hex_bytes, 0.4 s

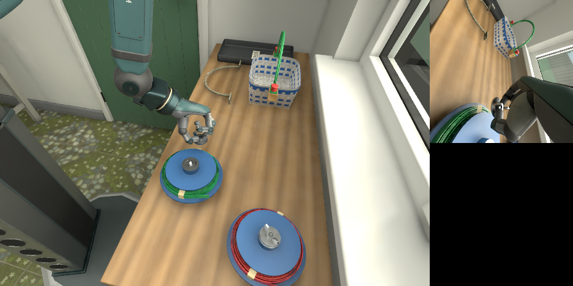R -29 455 414, 24 91 -35, 82 0 57, 4, tips 18 33 106, 18 59 108, 7 45 63. Camera 552, 1 75 67, 100 -1 0

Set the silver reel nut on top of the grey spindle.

62156A84C8C97F79BAFFF800800800800800800800800800
